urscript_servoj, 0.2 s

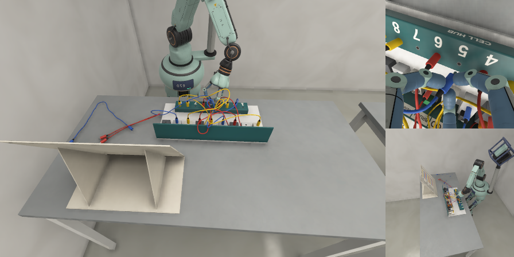R joints -31 20 116 -46 46 5, 411 127 81, 24 -38 -90, 50 84 -22, 13, tips 0 -15 133, 11 8 141, -13 7 133. Torso joints 255. Base. Camera 1130 -36 688, -67 6 -74, 11 99 -2
servoj([-0.5417, 0.3482, 2.0305, -0.8051, 0.7946, 0.0833])
rq_move(232)
set_thumb([0.000, -0.015, 0.133])
set_index([0.011, 0.008, 0.141])
set_middle([-0.013, 0.007, 0.133])
set_torso([0.255])
set_base([0.000, 0.000, 0.0000])

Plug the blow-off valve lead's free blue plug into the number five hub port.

servoj([-0.5380, 0.3666, 2.0606, -0.8718, 0.7498, 0.1619])
rq_move(255)
set_thumb([0.000, -0.010, 0.130])
set_index([0.007, 0.006, 0.139])
set_middle([-0.006, 0.001, 0.127])
